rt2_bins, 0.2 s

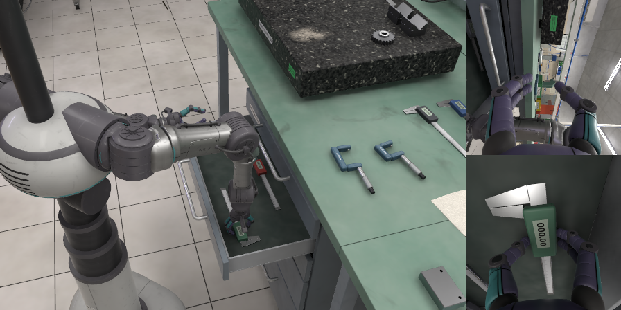R 272 -282 596, 5 6 -100, -70 71 1, 31, tips 0 -21 96, 8 20 97, -8 22 97. L 356 -122 881, 71 -70 1, -1 0 100, 26, tips 0 19 96, 8 -18 97, -8 -18 97. Camera -468 -678 1669, 64 36 -68, 49 -87 0

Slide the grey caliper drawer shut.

0 127 128 142 128 128 128 114 128 126 128 128 131 127 128 128 128 128 128 128 128 128 128 176 128 128 128 128 128 128 128 128 128
